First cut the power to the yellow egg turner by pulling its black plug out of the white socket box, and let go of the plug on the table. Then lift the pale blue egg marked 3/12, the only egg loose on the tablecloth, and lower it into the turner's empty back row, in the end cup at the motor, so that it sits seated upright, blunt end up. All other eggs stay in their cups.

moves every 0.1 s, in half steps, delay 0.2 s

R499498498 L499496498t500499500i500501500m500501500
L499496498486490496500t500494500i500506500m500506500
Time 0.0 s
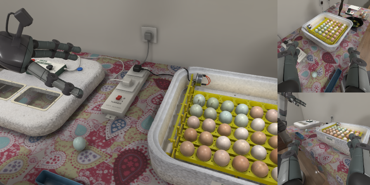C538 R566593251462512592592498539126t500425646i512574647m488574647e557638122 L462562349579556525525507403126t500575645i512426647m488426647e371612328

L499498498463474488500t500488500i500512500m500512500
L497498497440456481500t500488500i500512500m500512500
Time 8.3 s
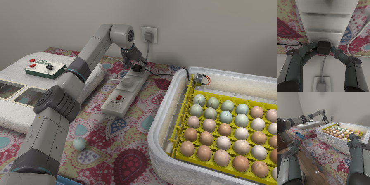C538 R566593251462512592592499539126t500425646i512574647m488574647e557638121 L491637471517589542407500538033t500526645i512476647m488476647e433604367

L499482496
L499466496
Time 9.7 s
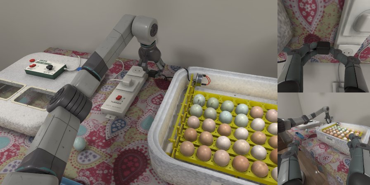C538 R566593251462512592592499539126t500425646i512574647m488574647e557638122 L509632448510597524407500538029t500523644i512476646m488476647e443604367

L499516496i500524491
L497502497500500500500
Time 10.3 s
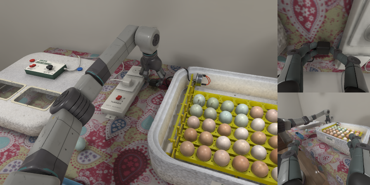C538 R566593251462512592592498539126t500425646i512574647m488574647e557638121 L509642448508598519407500538029t500523645i512476647m488476647e444607367

Lt500483494i500515496m500514496
Lt500497499i500503499m500503499
Lt500501500i500499500m500499500
Lt500501500i500498500m500498500
Lt500501500i500498500m500498500
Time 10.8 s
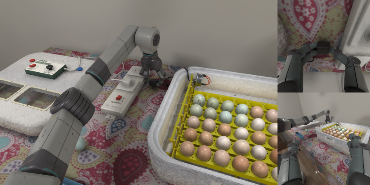C538 R566593251462512592592499539126t500425646i512574647m488574647e557638121 L509642447508598519407500538030t500524645i512476647m488476647e444607367

Lt500502500i500498500m500498500
Lt500508500i500493500m500492500
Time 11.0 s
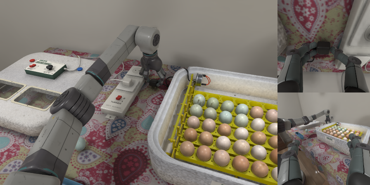C538 R566593251462512592592499539126t500425646i512574647m488574647e557638121 L509642447508598519407500538034t500525645i512474647m488474647e444607367

Lt500511500i500489499m500489499
Lt500508500i500488499m500489499
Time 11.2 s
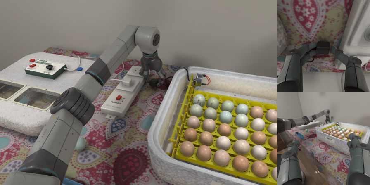C538 R566593251462512592592499539126t500425646i512574647m488574647e557638121 L509642447508598519407500538036t500526645i512473647m488473647e444607367

Li500491499m500491499
Li500498500m500499500
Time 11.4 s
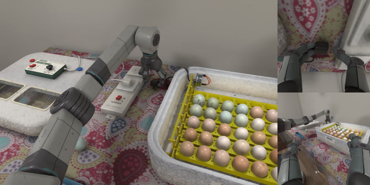C538 R566593251462512592592499539126t500425646i512574647m488574647e557638121 L509642447508598519407500538049t500533645i512467647m488466647e444607367

Li500502500m500502500
L497488497
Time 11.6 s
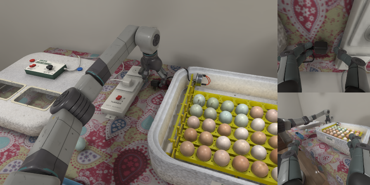C538 R566593251462512592592499539126t500425646i512574647m488574647e557638121 L509642447508598519407500538056t500535645i512462646m488462646e444607367

L494468494502498499500
L490442486502494499500i500502500
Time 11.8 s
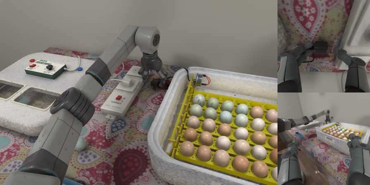C538 R566593251462512592592499539126t500425646i512574647m488574647e557638121 L509642447508598519407500538055t500535645i512463646m488463646e444607367

L485416477502492501500
L474408464504490501500
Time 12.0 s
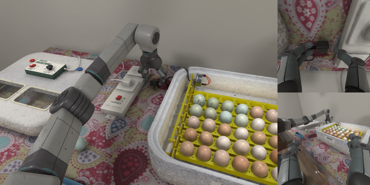C538 R566593251462512592592499539126t500425646i512574647m488574647e557638121 L509638447508598520407500537054t500535645i512464646m488464646e443606367

L458420444504488501500
L442444428504488501500
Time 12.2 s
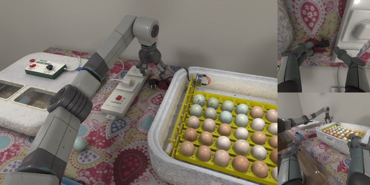C538 R566593251462512592592498539126t500425646i512574647m488574647e557638121 L507629445507598521406499534054t500535645i512465646m488464646e442604367

L435470417504490501500
L432486408502490501500
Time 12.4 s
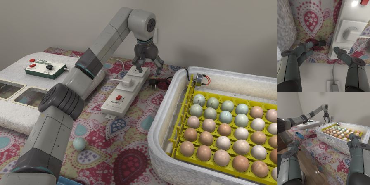C538 R566593251462512592592499539126t500425646i512574647m488574647e557638121 L503622439506597523405499530054t500535645i512465646m488464646e436603367

L432494406502490501500
L431496404502490499500e392442454
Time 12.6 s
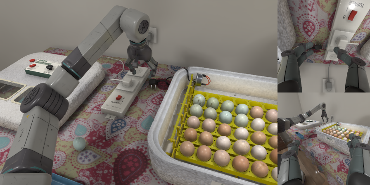C538 R566593251462512592592499539126t500425646i512574647m488574647e557638122 L496620430505597526404498526054t500535645i512465646m488464646e425601366

L432498406502492499500e405446448
L429500404500490500500e411454441
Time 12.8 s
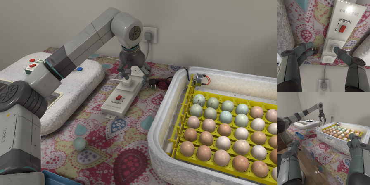C538 R566593251462512592592498539126t500425646i512574647m488574647e557638122 L489620421503596527403497523053t500535645i512465646m488464646e412595362

L430498406500490500500e416458436
L430502408502490499500e423468433
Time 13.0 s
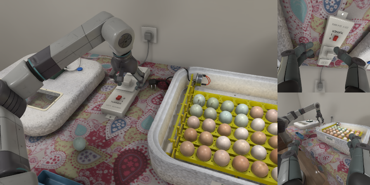C538 R566593251462512592592499539126t500425646i512574647m488574647e557638122 L482620412502596528402496520053t500535645i512465646m488464646e401589356

L432504408502492499500e428476430
L432506408502492499500e434482426
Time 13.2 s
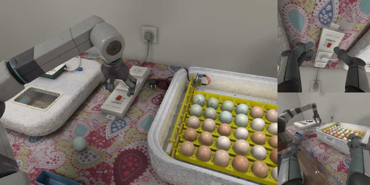C538 R566593251462512592592498539126t500425646i512574647m488574647e557638122 L475620402501596529401496516053t500535645i512465646m488464646e392584349

L430508408502490501500e438488421
L431510410502490501500e443494417
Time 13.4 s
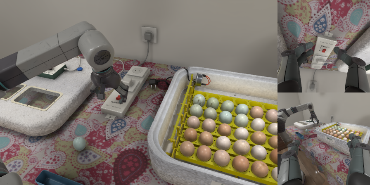C538 R566593251462512592592498539126t500425646i512574647m488574647e557638122 L468621393500595531401496513053t500535645i512465646m488464646e383582341

L433514410501490502500e447500414
L433514412502490499500e449508409
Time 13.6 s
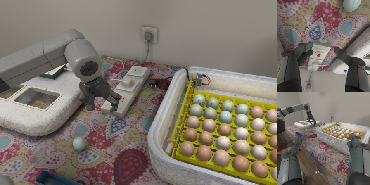C538 R566593251462512592592499539126t500425646i512574647m488574647e557638122 L460622384499595532401496509053t500535645i512465646m488464646e376580332

L436516413502490499500e452540418
L443514423502492501500e462570438
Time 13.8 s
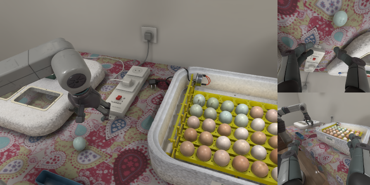C538 R566593251462512592592499539126t500425646i512574647m488574647e557638122 L454624375497594533400495506053t500535645i512465646m488464646e370580322

L458512444501494502500e478568463
L474506468e490536480
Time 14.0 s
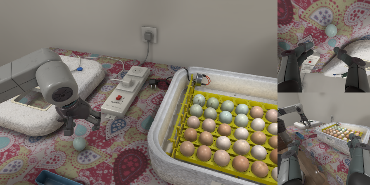C538 R566593250462511592592498539126t500425646i512574647m488574647e557638122 L447626366497594534400496502053t500535645i512465646m488464646e364584312

L487502483
L491498490
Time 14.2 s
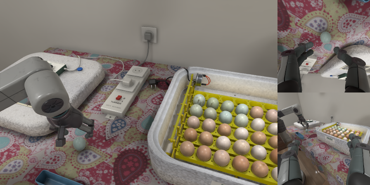C538 R566593250462512592592499539126t500425646i512574647m488574647e557638122 L443627361496594534400495501053t500535645i512465646m488464646e361592307

hold
L497498497
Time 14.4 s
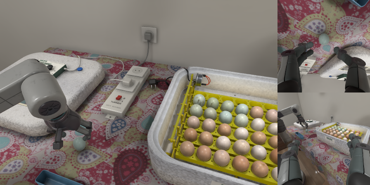C538 R566593251462512592592498539126t500425646i512574647m488574647e557638122 L442627360496594534400495501053t500535645i512465646m488464646e360594305

hold
hold
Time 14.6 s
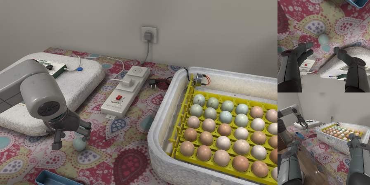C538 R566593251462512592592499539126t500425646i512574647m488574647e557638122 L442628360495594534400495501053t500535645i512465646m488464646e360594304

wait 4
L498498501
hold
hold
hold
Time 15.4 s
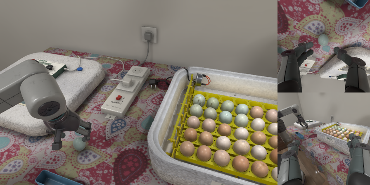C538 R566593251462512592592499539126t500425646i512574647m488574647e557638122 L442628360495594534400495501053t500535645i512465646m488464646e360594304

L497516505
L498536513
L497550518
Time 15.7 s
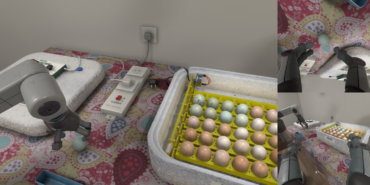C538 R566593251462512592592499539126t500425646i512574647m488574647e557638122 L442628360495594534400495501053t500535645i512465646m488464646e360594304

L497550518e502508506
L495544512e502512508
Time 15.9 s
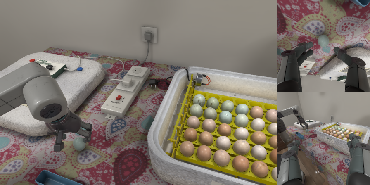C538 R566593250462512592592499539126t500425646i512574647m488574647e557638122 L442632361495594534400495501053t500535645i512465646m488464646e360594304

L498534507e500512508
L499516502
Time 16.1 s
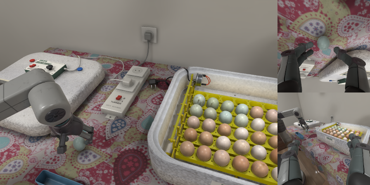C538 R566593251462512592592499539126t500425646i512574647m488574647e557638122 L442637363495594534400495501053t500535645i512465646m488464646e360594303

hold
L499498498
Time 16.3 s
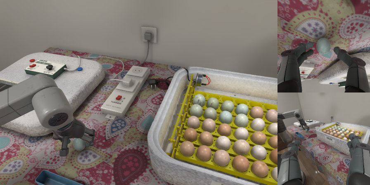C538 R566593251462512592592498539126t500425646i512574647m488574647e557638122 L441641364495594534400495501053t500535645i512465646m488464646e360596303

hold
Lt500498500i500502500m500502500
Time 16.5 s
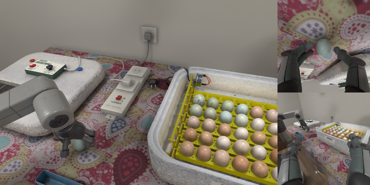C538 R566593251462512592592499539126t500425646i512574647m488574647e557638122 L442642364495594534400495501053t500535645i512465646m488464646e360596303

Lt500495500i500504500m500505500
Li500504500
Lt500496500i500505500m500505500
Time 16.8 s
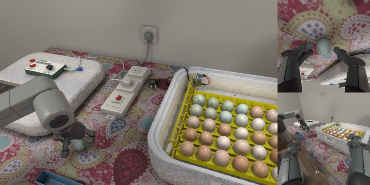C538 R566593251462512592592499539126t500425646i512574647m488574647e557638122 L442642364495594534400495501052t500535645i512466646m488465646e360596303

Lt500496500i500504500m500504500
Lt500496500i500504500m500504500
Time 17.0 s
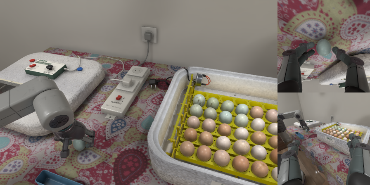C538 R566593251462512592592499539126t500425646i512574647m488574647e557638122 L442642364495594534400495501046t500531645i512468646m488468646e360596303

Lt500496500i500504500m500504500
Lt500496500i500504500m500504500
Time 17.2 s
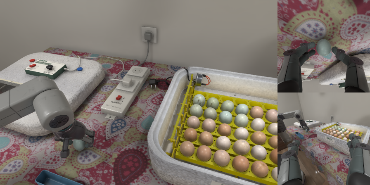C538 R566593251462512592592499539126t500425646i512574647m488574647e557638122 L442642364495594534400495501042t500529645i512471646m488470646e360596303

Lt500496500i500504500m500504500
Lt500501500i500499500m500504500
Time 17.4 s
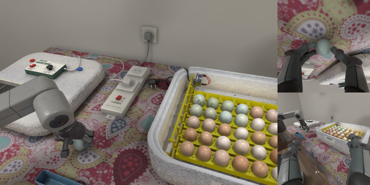C538 R566593251462512592592499539126t500425646i512574647m488574647e557638122 L442642364495594534400495501037t500527645i512473646m488472646e360596303

Lt500501500i500499500m500504500
Lt500498500i500501500m500501500
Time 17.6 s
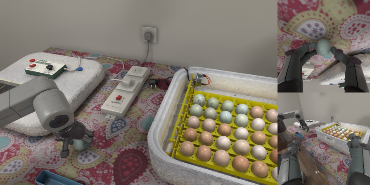C538 R566593251462512592592499539126t500425646i512574647m488574647e557638122 L442642364495594534400495501035t500526645i512473646m488474646e360596303

Lt500493499i500504500m500501500
Li500504499
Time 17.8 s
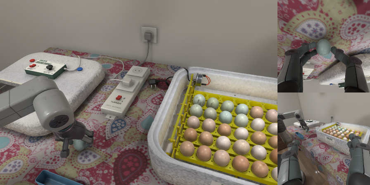C538 R566593251462512592592499539126t500425646i512574647m488574647e557638122 L442642364495594534400495501036t500527645i512473646m488476646e360596303

L498494499t500495499
L500474500i500504499m500504499
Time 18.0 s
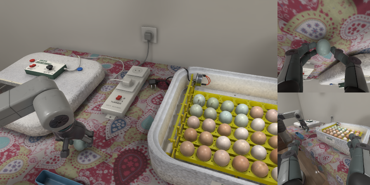C538 R566593251462512592592499539126t500425646i512574647m488574647e557638122 L442642364495594534400495501034t500525645i512473647m488475647e360596303

L502450499t500495499i500505499
L507420502t500495498e511490536
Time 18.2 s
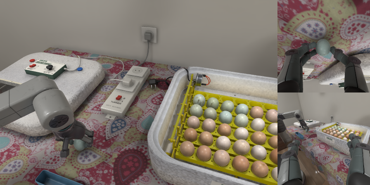C538 R566593251462512592592499539126t500425646i512574647m488574647e557638122 L442642364495594534400495501034t500525645i512473646m488475647e360596303

L512400505t500493498i500506499m500505499e518484551
L522390510500498500500t500492498i500507499m500506499e526474572
